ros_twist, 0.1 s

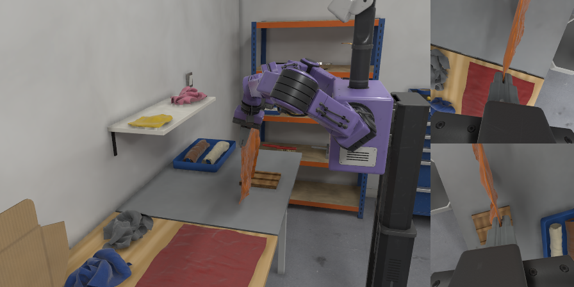R 421 -128 319, 24 13 -96, 97 -4 24, 2. L 421 115 319, 24 -17 -96, -97 -4 -23, 2. Base. Camera 148 1323 732, 28 -90 -32, -96 -29 -3

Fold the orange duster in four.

right_twist: {linear: {x: -0.094, y: -0.004, z: -0.063}, angular: {x: 0.00, y: 0.21, z: 0.01}}
right_gripper: {position: 0.000}
left_twist: {linear: {x: -0.100, y: 0.002, z: -0.063}, angular: {x: 0.05, y: 0.22, z: 0.00}}
left_gripper: {position: 0.002}
cmd_vel: {linear: {x: 0.000, y: 0.000}, angular: {z: 0.00}}
